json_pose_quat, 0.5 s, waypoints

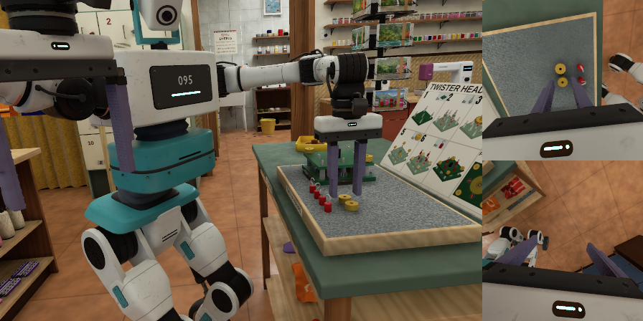R 330 -386 219, 0 0 -100, 0 -100 0, 128. L 518 87 66, 0 0 -100, -78 -63 0, 42. Base. Camera 707 -564 333, -56 78 -28, 82 57 -6
{"right": {"position": [0.330, -0.386, 0.219], "rotation": [0.000, -1.000, 0.001, 0.000], "gripper": 0.128}, "left": {"position": [0.518, 0.087, 0.066], "rotation": [0.001, -0.902, 0.432, 0.000], "gripper": 0.042}, "base": [0.000, 0.000, 0.000]}

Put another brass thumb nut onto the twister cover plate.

{"left": {"position": [0.518, 0.087, 0.049]}}
